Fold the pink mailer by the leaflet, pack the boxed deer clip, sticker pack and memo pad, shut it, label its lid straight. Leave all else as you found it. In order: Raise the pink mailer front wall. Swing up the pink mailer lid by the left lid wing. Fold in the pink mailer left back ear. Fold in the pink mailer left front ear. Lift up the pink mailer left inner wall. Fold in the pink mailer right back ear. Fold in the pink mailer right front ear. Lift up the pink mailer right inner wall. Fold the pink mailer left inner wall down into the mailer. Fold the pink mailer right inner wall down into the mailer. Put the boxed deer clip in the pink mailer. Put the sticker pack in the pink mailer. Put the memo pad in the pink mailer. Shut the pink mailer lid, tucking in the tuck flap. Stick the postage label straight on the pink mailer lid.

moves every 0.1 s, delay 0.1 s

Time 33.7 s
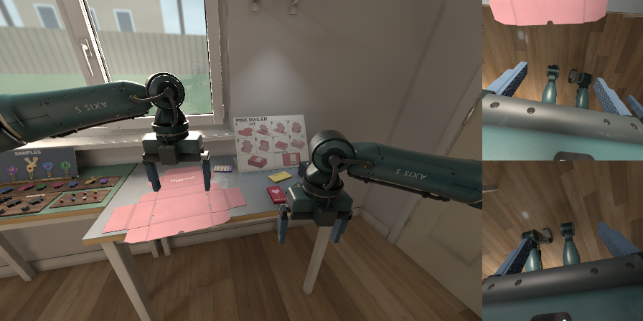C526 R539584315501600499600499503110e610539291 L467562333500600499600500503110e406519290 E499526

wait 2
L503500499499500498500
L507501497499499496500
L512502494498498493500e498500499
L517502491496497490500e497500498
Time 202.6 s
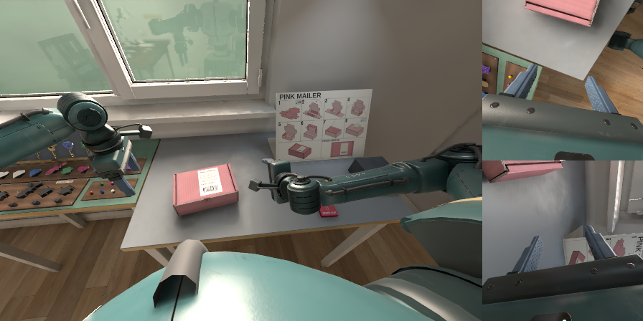C545 R522607342477557579485418555070e608560303 L425596323500600500527500404080e381547261 E485545

hold
hold
hold
hold
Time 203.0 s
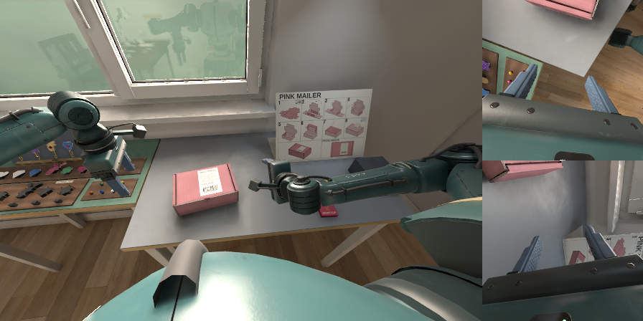C545 R522607342477557579485418555070e608560303 L423596322500600500527500404080e381547260 E485545

hold
hold
hold
hold
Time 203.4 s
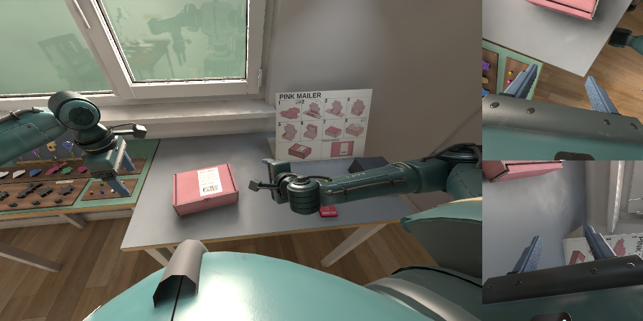C545 R522607342477557579485418555070e608560303 L423596322500600500527500404080e381547260 E485545

done
